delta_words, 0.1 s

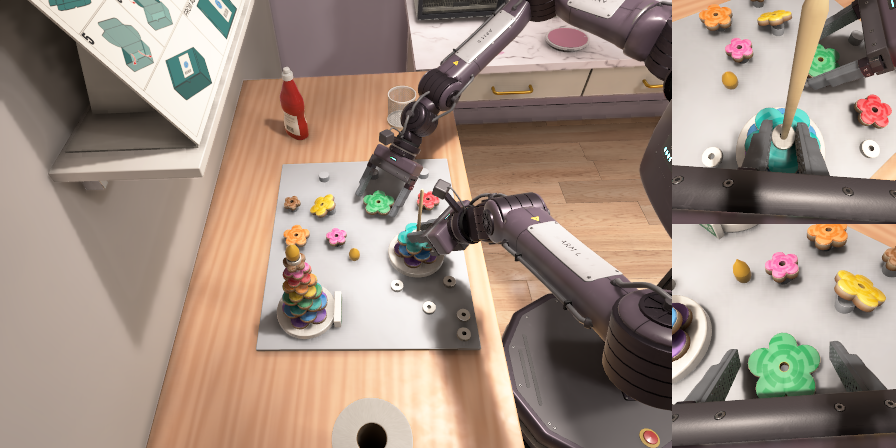R 35 814 735, -49 70 -51, -72 0 69, 91. L 114 764 597, -53 71 47, 67 0 74, 24. Camera 856, -6 77 64, 100 7 0

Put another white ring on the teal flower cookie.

R right 0 tipaway 0 close 25 L down 1 tipaway 0 open 19
